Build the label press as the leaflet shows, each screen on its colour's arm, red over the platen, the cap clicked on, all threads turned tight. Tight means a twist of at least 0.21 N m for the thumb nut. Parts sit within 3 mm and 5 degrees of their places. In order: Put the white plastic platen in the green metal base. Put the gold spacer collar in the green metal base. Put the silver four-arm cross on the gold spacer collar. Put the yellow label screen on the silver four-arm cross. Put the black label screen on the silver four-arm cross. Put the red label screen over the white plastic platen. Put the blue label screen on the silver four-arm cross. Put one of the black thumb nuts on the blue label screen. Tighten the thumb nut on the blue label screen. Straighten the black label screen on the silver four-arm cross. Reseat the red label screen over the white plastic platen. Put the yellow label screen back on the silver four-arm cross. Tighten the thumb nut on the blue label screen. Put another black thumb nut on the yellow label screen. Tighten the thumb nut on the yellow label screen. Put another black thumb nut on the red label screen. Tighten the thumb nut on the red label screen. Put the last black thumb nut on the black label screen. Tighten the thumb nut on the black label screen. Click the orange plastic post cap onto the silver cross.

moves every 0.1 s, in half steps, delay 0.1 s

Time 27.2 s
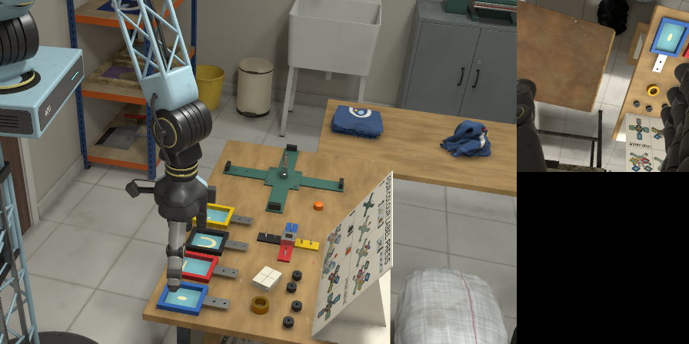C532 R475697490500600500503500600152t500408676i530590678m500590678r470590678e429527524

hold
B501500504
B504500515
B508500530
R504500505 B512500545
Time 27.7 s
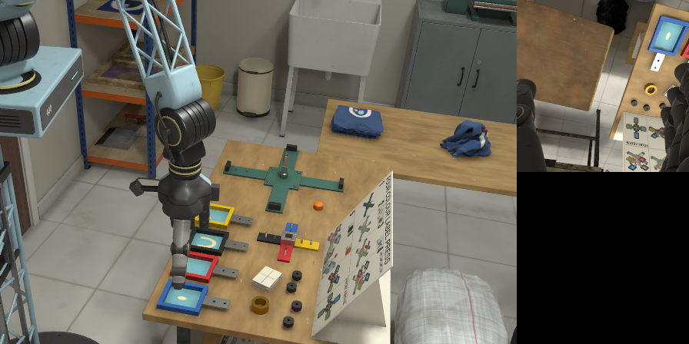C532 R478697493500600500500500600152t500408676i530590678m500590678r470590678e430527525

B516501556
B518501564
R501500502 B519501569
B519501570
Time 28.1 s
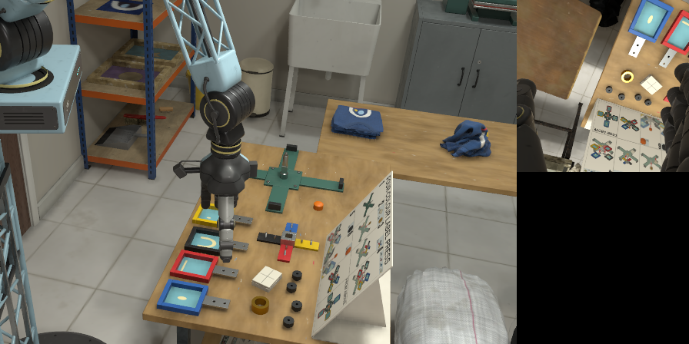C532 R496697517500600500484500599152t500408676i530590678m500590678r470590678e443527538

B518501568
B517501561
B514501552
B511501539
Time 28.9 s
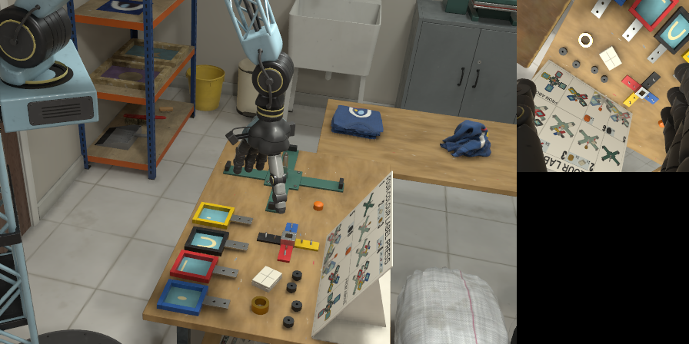C532 R516697556500600500460500591152t500408676i530590678m500590678r470590678e460527567

hold
hold
R500494500t500502500i500498500m500498500r500498500
R499488498500498500500t500505500i500495500m500495500r500495500
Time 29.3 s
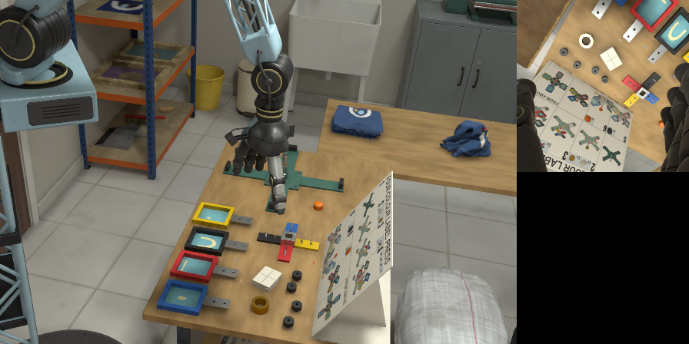C532 R516697555500600500460500592152t500408676i530590678m500590678r470590678e459527566

R500482500500496500500t500508500i500492500m500492500r500492500
R500478503500494500500t500510500i500490500m500490500r500490500
R501474502500490500500t500510499i500490499m500490499r500490499
R500472500500486500500t500509499i500490499m500490499r500490499
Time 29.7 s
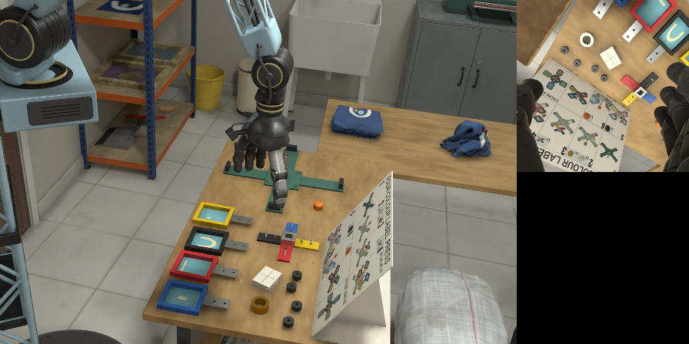C532 R516693555500600500457500590139t500418677i530579679m500579679r470579679e457525566

R501472502500484500500t500507500i500490500m500490500r500490500
R503470503500482500500t500506500i500490500m500490500r500490500
R505466506500478500500t500506500i500489500m500489500r500489500
R506466510500476500500t500507500i500489500m500489500r500489500
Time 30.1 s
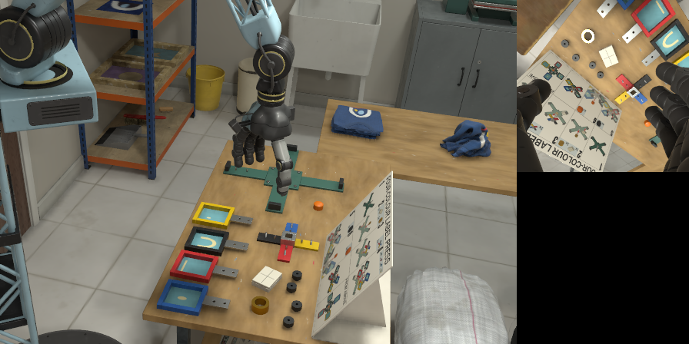C532 R516687556500600500446500584117t500426676i530567678m500567678r470567678e452522565

R510470515500476500500t500508499i500488500m500488500r500488500
R515474518500476500500t500509499i500489500m500489500r500489500
R517480523500476500500t500509500i500495500m500495500r500495500
R517486523500476500500t500510500i500496500m500496500r500496500
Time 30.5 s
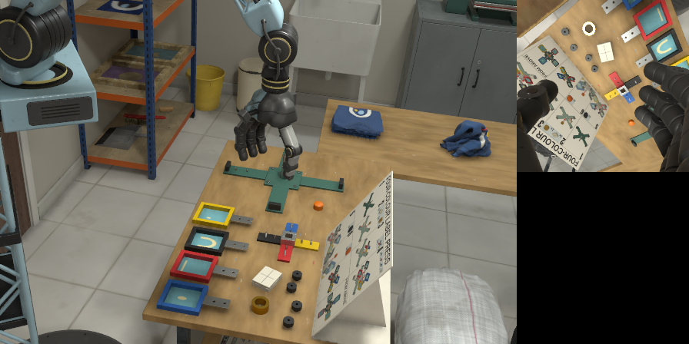C532 R518680559501600500431500573095t500435676i530553678m500553678r470553678e449519565

R517490523500480500500t500510500
R517494523500482500500t500501500
R515502521500484500500t500511500i500491500m500491500r500491500
R511510517500484500500t500501500i500499500m500499500r500499500
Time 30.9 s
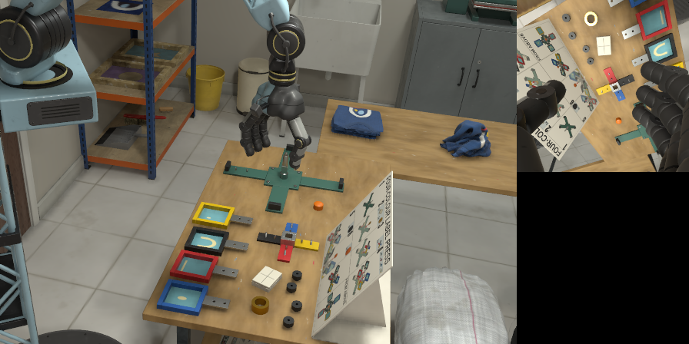C532 R522679564501600500421501562085t500443676i530551678m500551678r470551678e449519566

R508516512500486500500t500504500
R505518506500490500500
R503518503500492500500
R501516502500494500500
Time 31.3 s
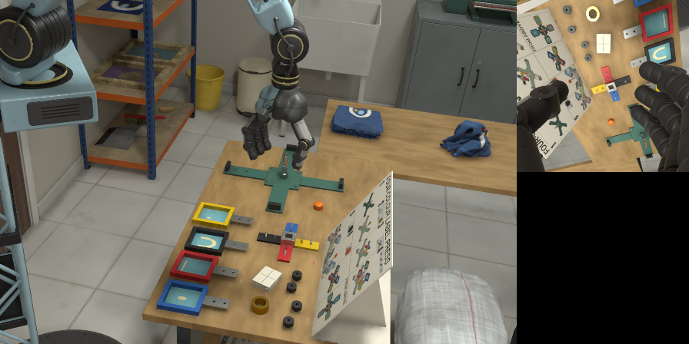C532 R523682566500600500416500554079t500447676i530549678m500549678r470549678e452521566

R500514500500496500500
R500512500
hold
hold
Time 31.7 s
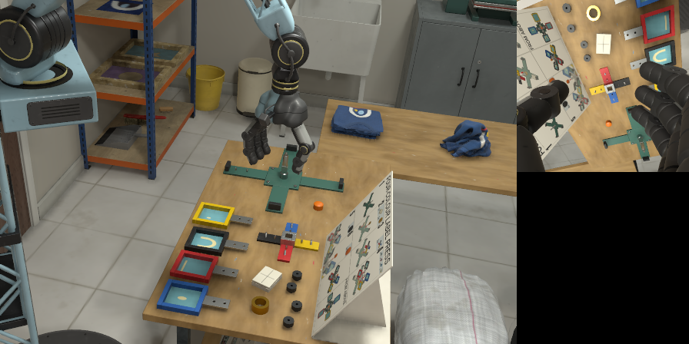C532 R523685566500600500415500552079t500447676i530550678m500550678r470550678e454523565

hold
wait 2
R500504500
R500512500e501512504
R500520500e500522506
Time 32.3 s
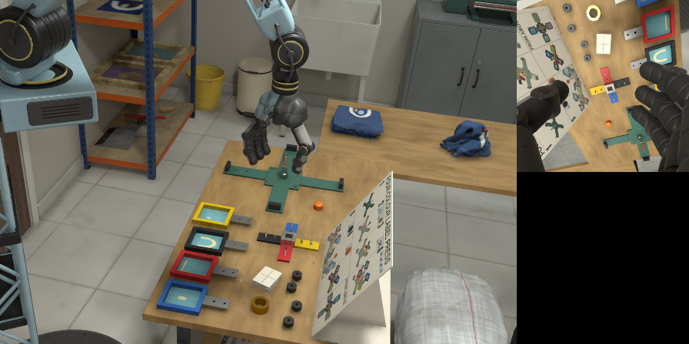C532 R523685566500600500415500552079t500447676i530550678m500550678r470550678e454523565

R498528501e497530503
R498534501e498536501
R500544500e503544500
R500552500e506548500
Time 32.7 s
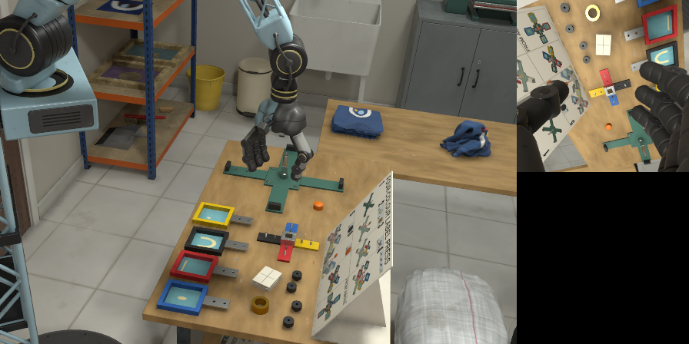C532 R523691566500600500415500552079t500447676i530550678m500550678r470550678e454529566

R500554500e507550499
R500548500e503546497
R500542500e500542500
R500540500e500542500
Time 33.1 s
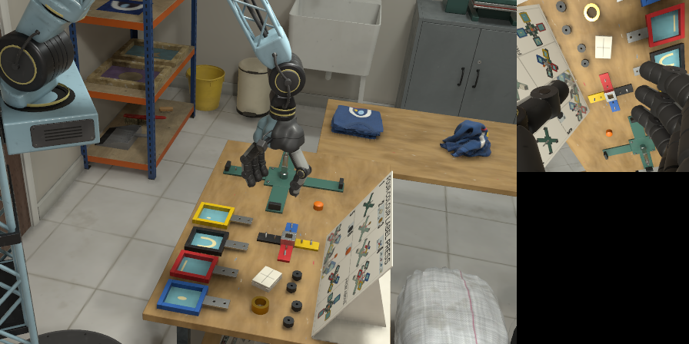C532 R523702566500600500415500552079t500447676i530550678m500550678r470550678e455539565

R500542500e500542500
R500544500e500544500
R500546500e500544500
R498542501e500544500
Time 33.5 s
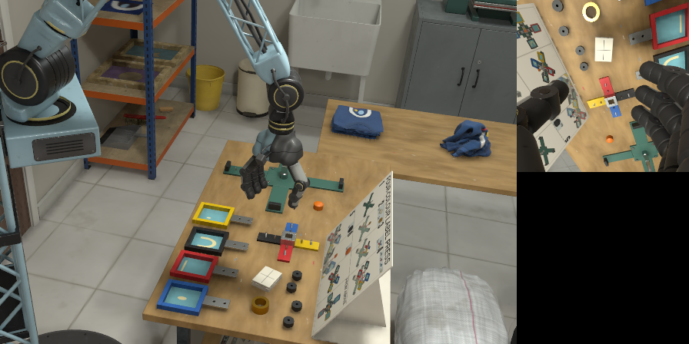C532 R524711566500600500415500552079t500447676i530550678m500550678r470550678e455548565

R498540501e497540500
R500542500e500542500
R500542500e500542500
R500540500e498542501
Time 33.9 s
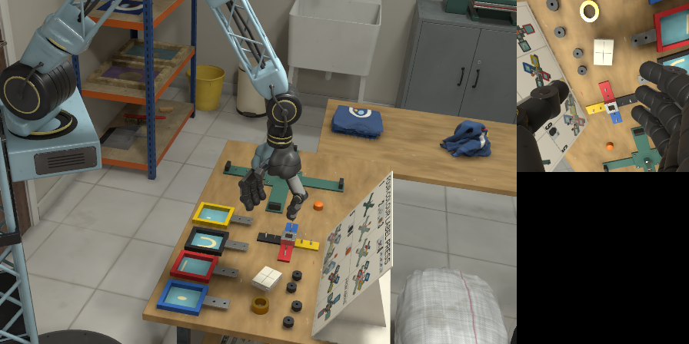C532 R523720566500600500415500552079t500447676i530550678m500550678r470550678e455557565

R500542500e500542500
R500542500e500542500
R500540500e500542500
R500542500e500542500
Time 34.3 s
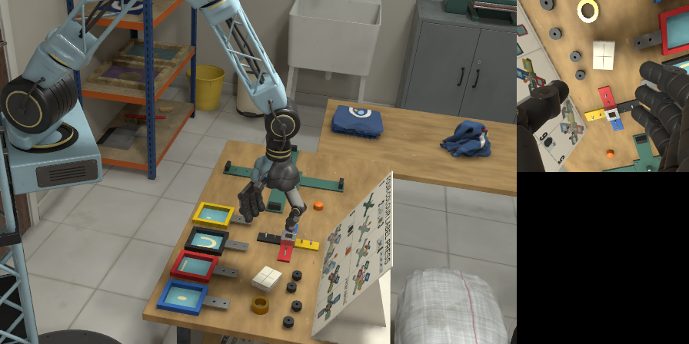C532 R523729566500600500415500552079t500447676i530550678m500550678r470550678e455566565

R500540500e500542500
R500542500e500542500
R500542500e500542500
R497542500e500542500
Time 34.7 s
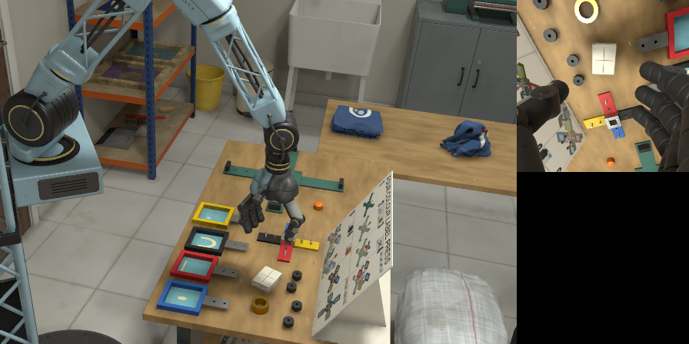C532 R524737566500600500415500552079t500447676i530550678m500550678r470550678e455575565

R500540500e498540501
R500540500e500542500
R500542500e500542500
R500542500e500542500
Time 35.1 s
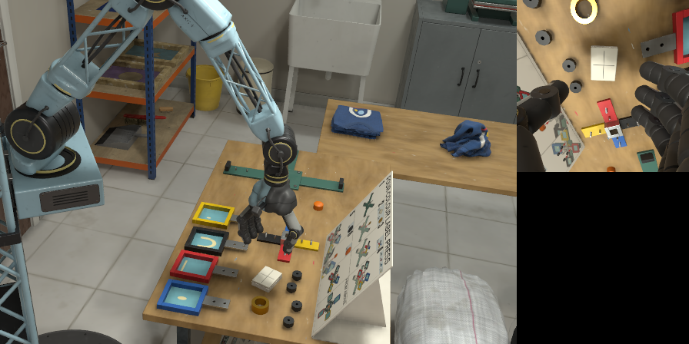C532 R523746566500600500415500552079t500447676i530550678m500550678r470550678e455584565

R500542500e500542500
R500540500e500542500
R500536500e497540500
R500530500e493536501
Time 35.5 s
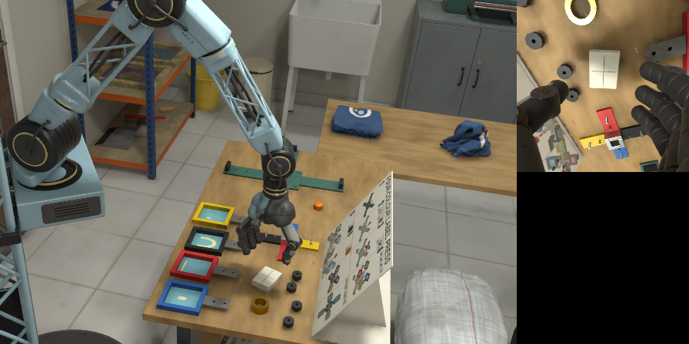C532 R523755566500600500415500552079t500447676i530550678m500550678r470550678e455592565

R500522500e493526501
R500512500e496514501
hold
hold
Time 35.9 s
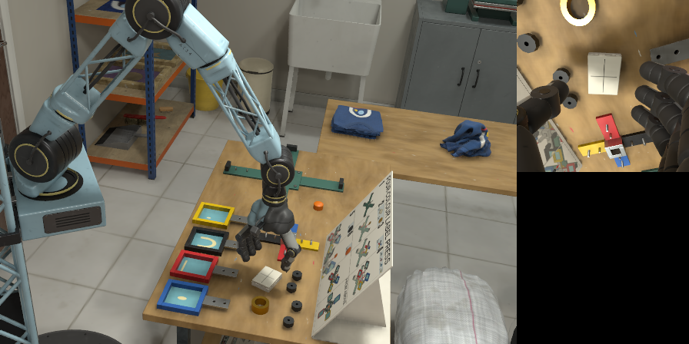C532 R523760566500600500415500552079t500447676i530550678m500550678r470550678e454598566

hold
hold
R498490501
R497486500
R496512498
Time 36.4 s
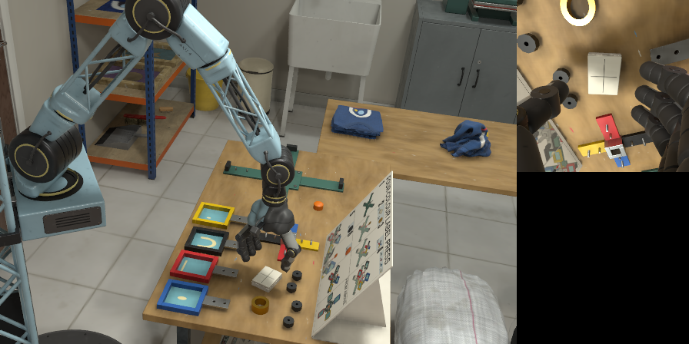C532 R523759566500600500415500552079t500447676i530550678m500550678r470550678e454598566

R496548498
R497560500
R498544501
R497522500
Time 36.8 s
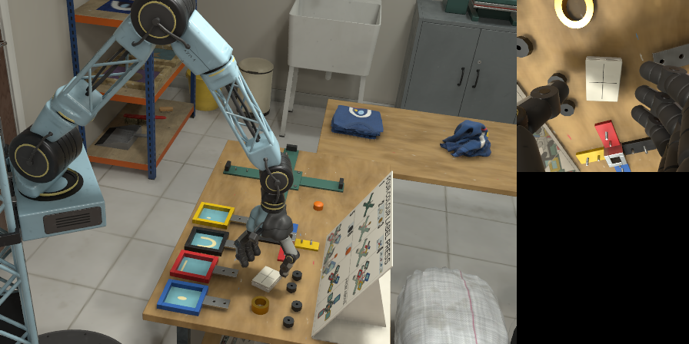C532 R523766566500600500415500552079t500447676i530550678m500550678r470550678e458601565

hold
hold
hold
R500514500t500502500i500498500m500498500r500498500
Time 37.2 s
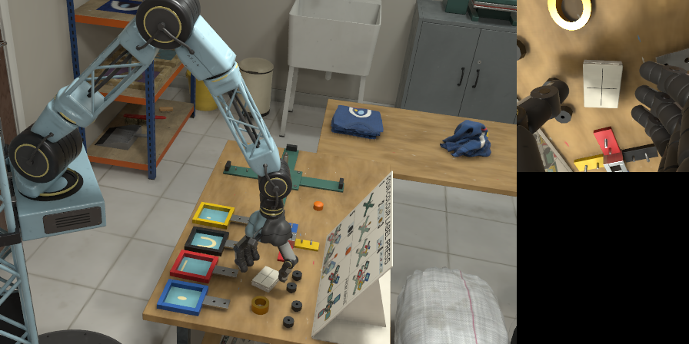C532 R523769566500600500415500552079t500447676i530550678m500550678r470550678e460602565

R500528500500498500500t500505500i500495500m500495500r500495500
R500536500t500508500i500491500m500491500r500491500
R500534500t500511500i500489500m500489500r500489500
R500528500t500512500i500489500m500489500r500489500
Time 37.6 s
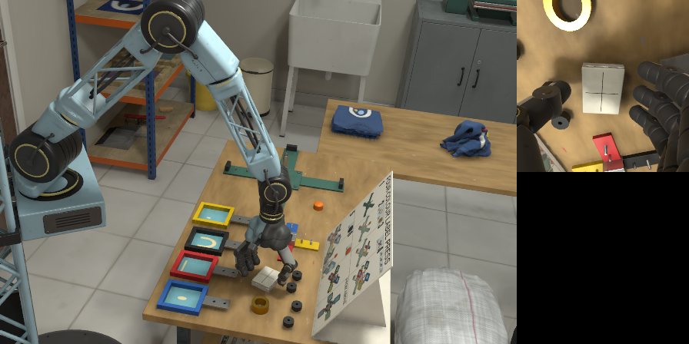C532 R523773566500600500414500552071t500451676i530545678m500545678r470545678e463605564

R500520500t500512500i500490500m500490500r500490500
Rt500503499i500498500m500498500r500498500
R498504501t500509498i500496499m500495499r500495499
Rt500516496i500493498m500492498r500492498
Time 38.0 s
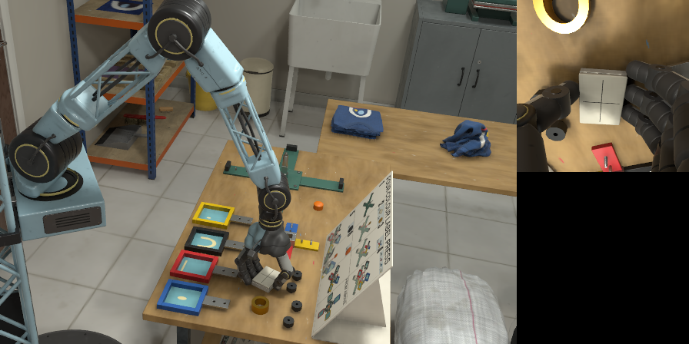C532 R523778566500600500414500552051t500461676i530534678m500535678r470535678e465608564

Rt500519495i500491498m500489498r500490498
R500500500
Rt500519495i500491499m500487498r500489498
hold
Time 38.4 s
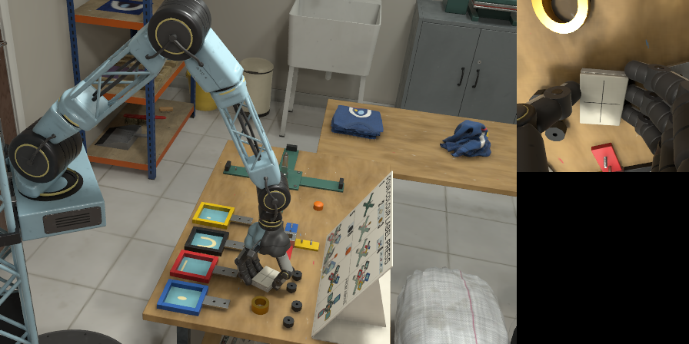C532 R522778566500600500414500552048t500463675i530532678m500535678r470534678e466608564

hold
R500480503
R499460508
R494444534500504500500
R491440560500508500500e462460545
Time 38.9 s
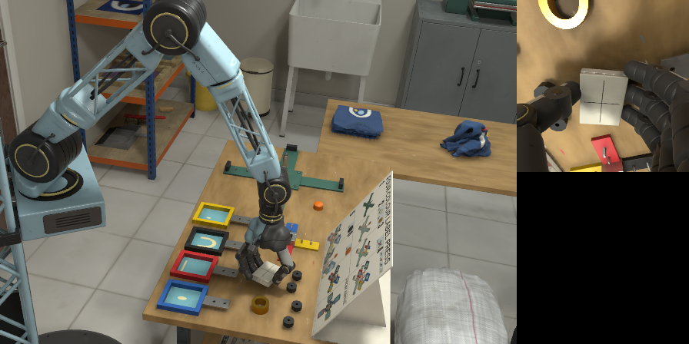C532 R522772567500600500415500552048t500463675i530532678m500535678r470534678e463605565

R487448590500514500500e466464565
R484462611500522500500e474472574
R481476623501526502500e481482579
R481484626501528502500
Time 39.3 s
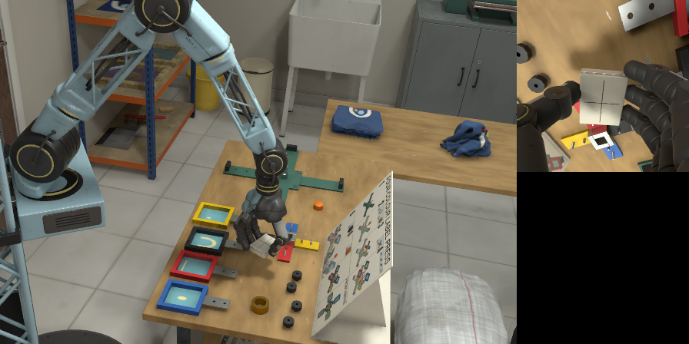C532 R519763587500600500422500562048t500463675i530532678m500535678r470534678e456598577

R481488626500530500500
R480490625500532500500
R480492625500532500500
R480492625501534502500
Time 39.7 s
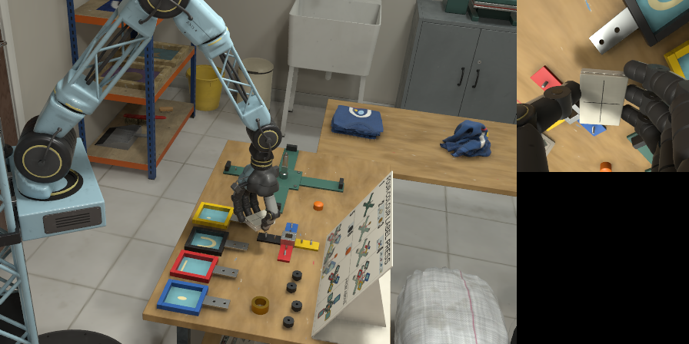C532 R515760613500600500438500578048t500463675i530532678m500535678r470534678e452596594

R482494625501534502500
R482494625500534500500
R480496625500536500500
R481494626502536499500e477512582
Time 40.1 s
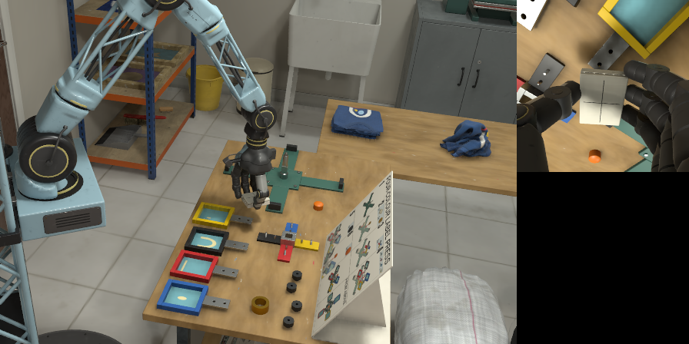C532 R511759640500600500459500591048t500463675i530532678m500535678r470534678e449597610

R481496623500534500500
R480496625500532500500
R480498625502532499500
R480500625503532500500
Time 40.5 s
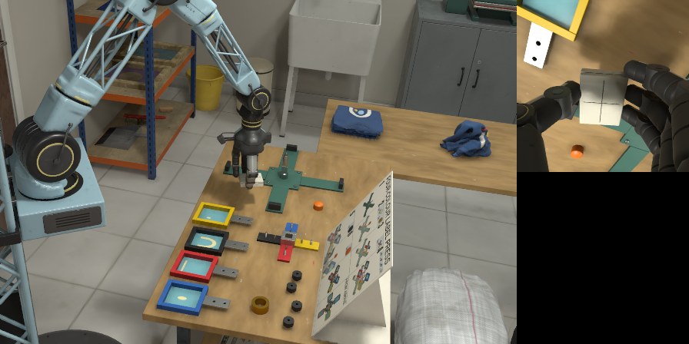C532 R507758666499600499483501599048t500463675i530532678m500535678r470534678e444600627

R481502626501530502500
R481504623500528500500
R482508618502524499500e477534575
R482514606502520499500e480536569
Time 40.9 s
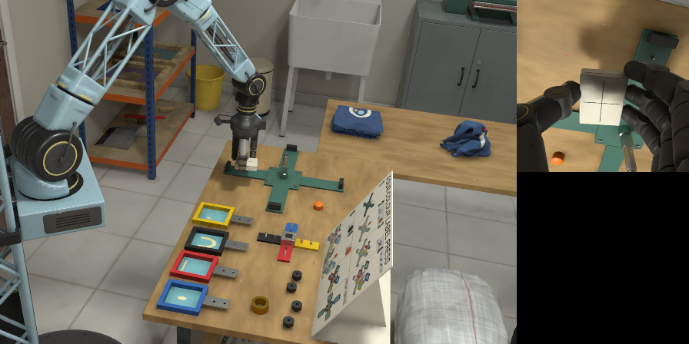C532 R503759692499600500505500600048t500463675i530532678m500535678r470534678e440605642

R486526585502514499500
R490536563502508499500
R496538535
R497534515
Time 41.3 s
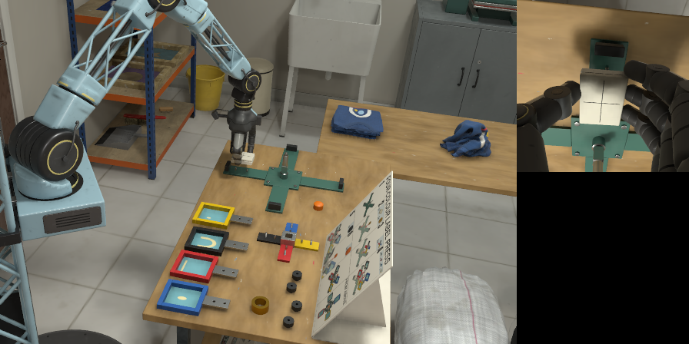C532 R500765709499600500514500599048t500463675i530532678m500535678r470534678e438613655

R500520503
hold
hold
hold
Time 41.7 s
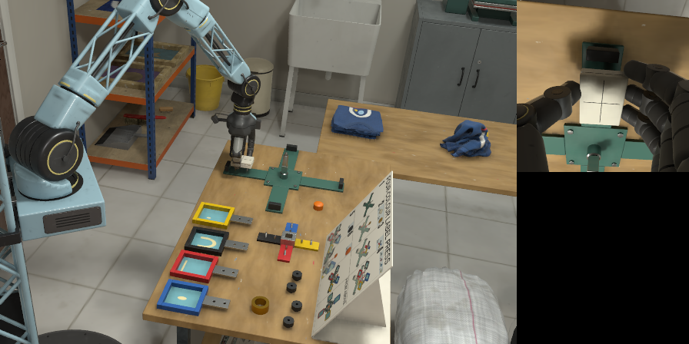C532 R500769710499600500514500599048t500463675i530532678m500535678r470534678e439616657

hold
R496502495
R494504492
R495508494
R499514498
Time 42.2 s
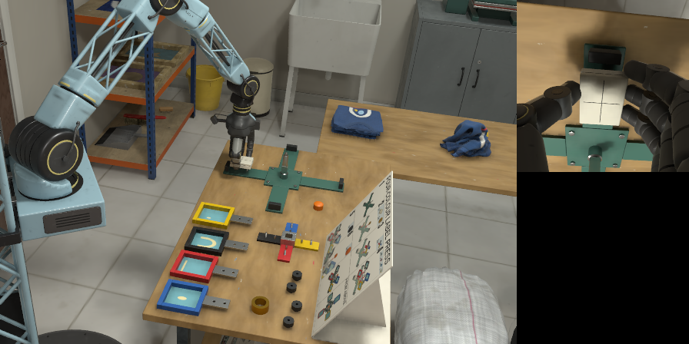C532 R499769709499600500514500599048t500463675i530532678m500535678r470534678e439616657

R500518500
R500516500
R502512499
R502512499
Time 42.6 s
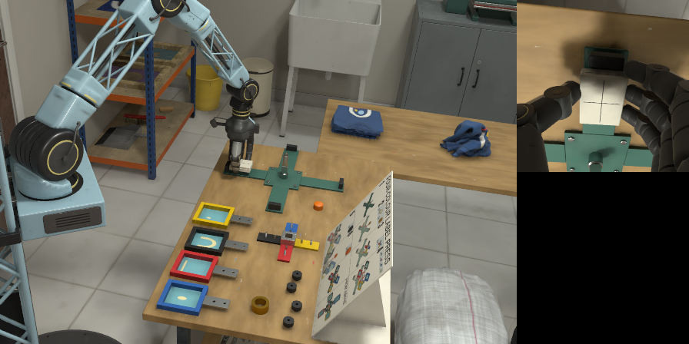C532 R499773709499600500514500599048t500463675i530532678m500535678r470534678e440618658

R500514500
R499514498
R499512498
R499506498
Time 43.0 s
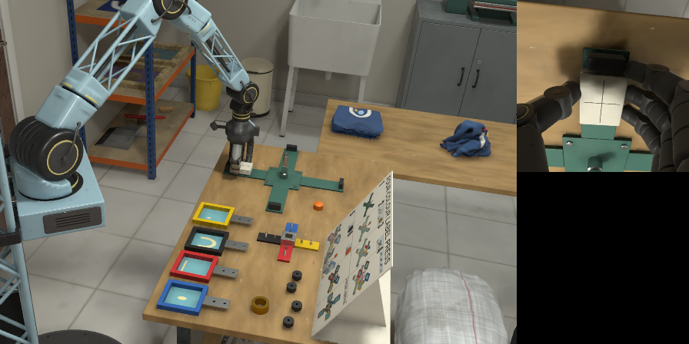C532 R499775709500600501514500599048t500463675i530531678m500535678r470534678e441619659

hold
hold
Rt500513498i500497499m500490498r500496500
Rt500498504i500517504m500506503r500513504
Rt500471507i500550503m500525504r500555500
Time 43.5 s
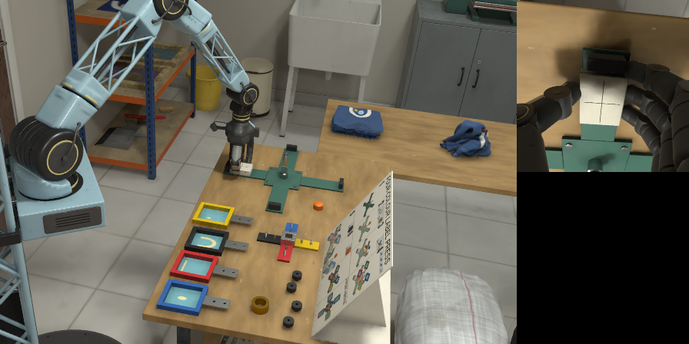C532 R499776709500600501514499599049t500463676i530532678m500535678r470535678e442620659

Rt500452503i500580486m500546502r500574488
Rt500450497i500566481m500547497r500565480
Ri500536483
Ri500516489m500514496r500517489
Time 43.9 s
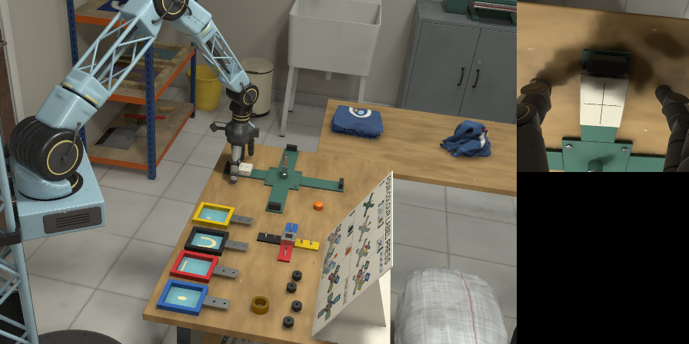C532 R499776709499600500514500599141t500418680i530609668m500582681r470609668e442620659

Rt500493497i500512491r500509493
R500500500r500507495
R500488500t500501499i500506495m500497500r500506495
R502468499t500506499m500493500
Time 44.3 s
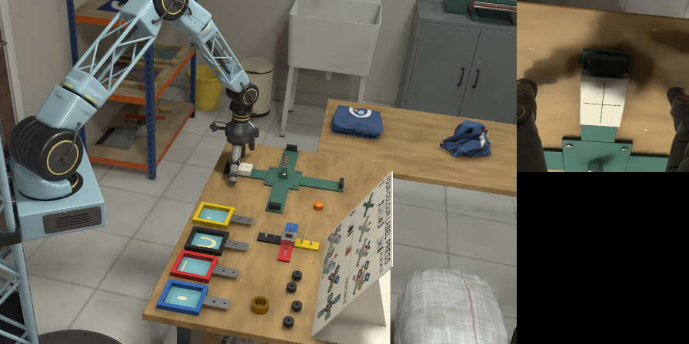C532 R499776709499600500514500599152t500408677i530624658m500590678r470622659e442620659

R501448483t500509500m500491500
R504436458500502500500t500510499i500501499m500490499
R511438426t500509499m500490499
R513452395t500508499m500490499
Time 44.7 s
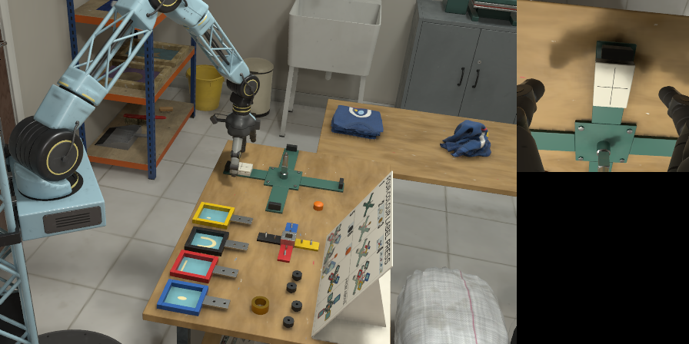C532 R500765703500600501515499599135t500419676i530623659m500578678r470624657e439613654

R515472375t500507500m500490500e501454433
R515484369498502501500t500506500m500489500
R517490371498504501500t500507500m500489500
R517496368t500507499m500489500
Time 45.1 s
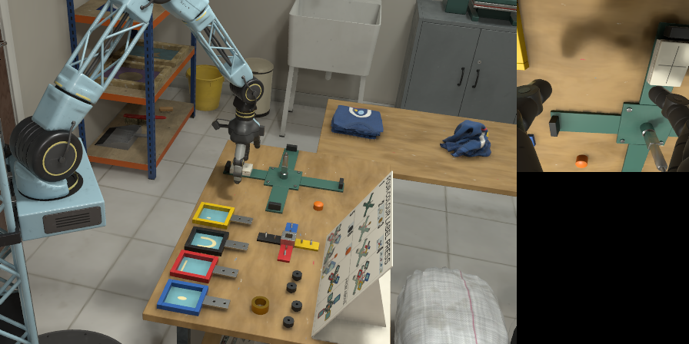C532 R503759678500600501515499599114t500427676i530623659m500565678r470624657e439603640

R517498368500502500500t500508499m500489500
R515498369500502500500t500508500m500488501
R515498369498504501500t500509500m500488500
R517500368t500509500m500495500e512486446
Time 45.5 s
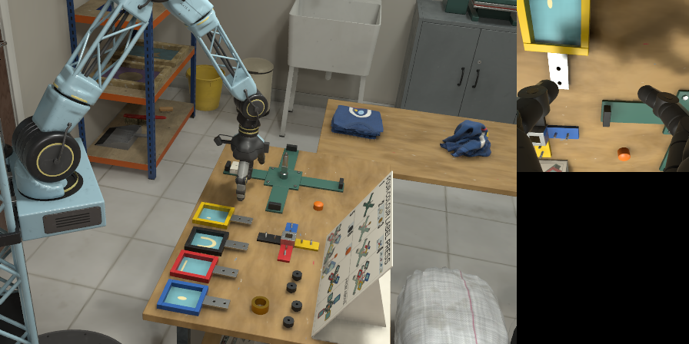C532 R506759650500600501517499599092t500436676i530623659m500551678r470624657e442597625

R517502368497504500500t500509500m500496500
R515502369t500509500m500498500
R515502369t500509500
R517502368500502500500t500501500m500498500
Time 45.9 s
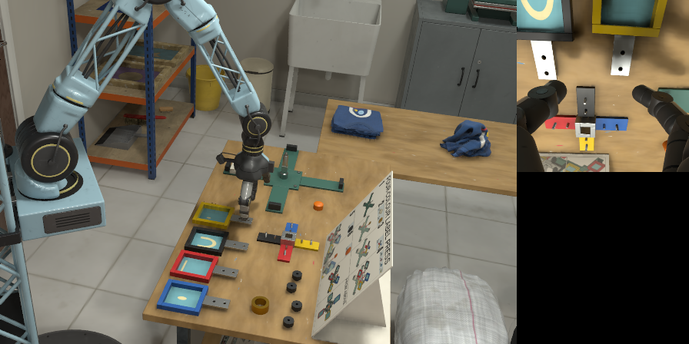C532 R509759623500600501519499598077t500446676i530623659m500546678r470624657e445595612

R515502369500504500500t500504500i500501499m500490499r500498502
R515504369t500501500i500502498m500499500r500501500
R515504369497504500500t500505500m500502500
R515506369i500504497r500501500e518506443
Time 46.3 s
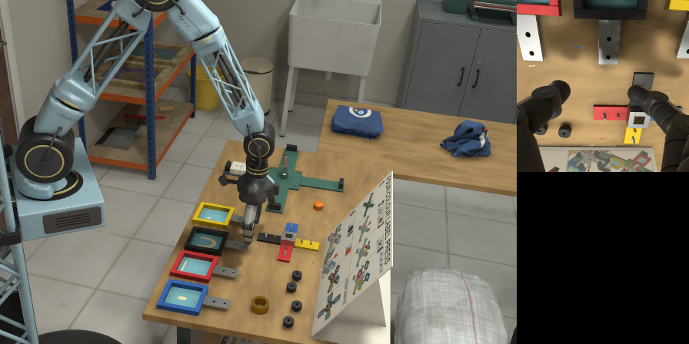C532 R513760595500600501521499598069t500449676i530622660m500541678r470625657e449594597

R515506369e519510442
R515508369500502500500i500502498e521512438
R516510374
R514512381
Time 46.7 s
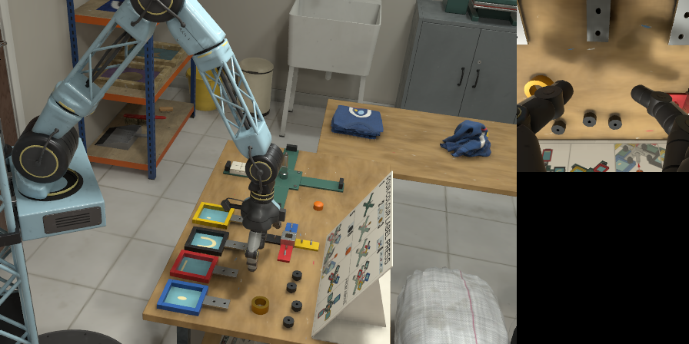C532 R516761568500600501523499597069t500452676i530625657m500545678r470624658e453596584

R512516393497502500500
R510520410
R508524435
R505528459
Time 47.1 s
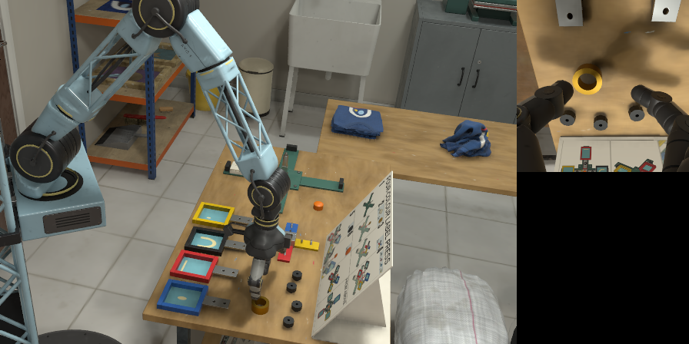C532 R519765547500600500524500597069t500452676i530625657m500545678r470623658e458600571

R503522479
hold
hold
hold
